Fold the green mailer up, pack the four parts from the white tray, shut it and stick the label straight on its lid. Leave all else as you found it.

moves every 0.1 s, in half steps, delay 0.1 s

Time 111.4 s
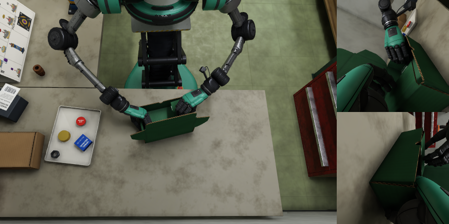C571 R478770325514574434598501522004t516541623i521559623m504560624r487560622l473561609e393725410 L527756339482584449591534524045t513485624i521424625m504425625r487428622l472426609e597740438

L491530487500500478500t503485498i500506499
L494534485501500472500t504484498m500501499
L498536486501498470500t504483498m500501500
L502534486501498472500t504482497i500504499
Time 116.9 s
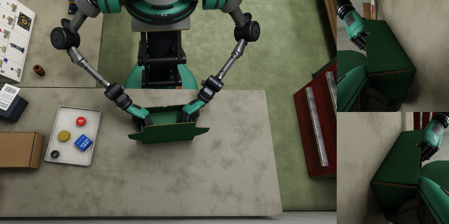C571 R479770325506571430600499507006t517538624i521559623m504560624r487560622l473561609e394728412 L534769329507569428599503512006t508464623i520444624m504443624r488442622l472442609e600736433

R498544496t500499500i500503500m500503500r500503500l500503500 Lt501501500i500497500m500497500r500497500l500497500
Rt500500499i500503500m500503500r500503500l500503500 Lt501501499i500497500m500497500r500497500l500497500
Rt500495499i500507500m500506500r500506500l500507500 Lt502505500i500493501m500494501r500493500l500493500
Rt499488499i500510501m500508501r500507500l500508500 Lt505510501i500491501m500492501r500490500l500491500
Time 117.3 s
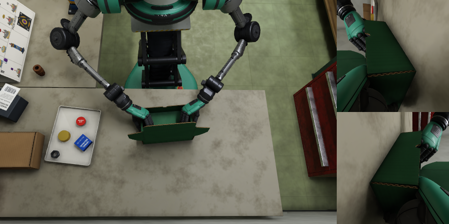C571 R480770325508571430600497509012t517535625i521562623m504563624r487563621l473564609e394728412 L533770329506570429599503512011t507467623i520441624m504440624r488440621l472439609e600736433

Rt498486500i500508502m500506502 Lt507510502i500492501m500492501l500491500
Rt499491500m500503501 Lt505506502i501494501m500495501l500493500
Rt499498500i500500501 Lt503502501
Li501497500
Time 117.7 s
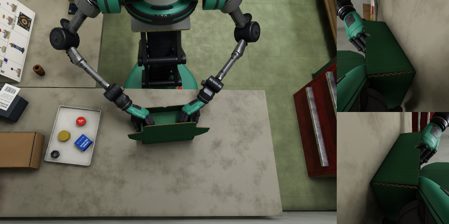C571 R480770325509571430600497509033t515522624i521570625m504570625r487570622l473572609e393727412 L533770329506571430599503511029t514477624i520433625m504431625r488430622l472429609e600736433

Li501496500m500499500
L509544495
R495544493i500501500 Li500497501
L511544493i500497501
R495544493
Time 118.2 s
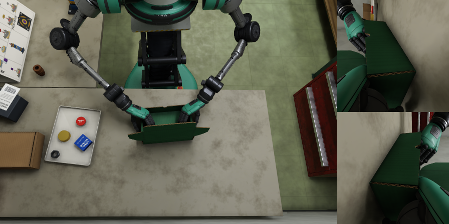C571 R480770324509571430599497510032t515523624i521570625m504570625r487570622l473572609e393727412 L533770329506570429599503512031t515477624i521430625m504430625r488430622l472427609e600736433

R495542491t500500501i500501501 L511542493
R495536491 L511536493
R495526491 L511526493
R495512491 L511512493
R497496494492498501500 L511496493492502499500i500501500
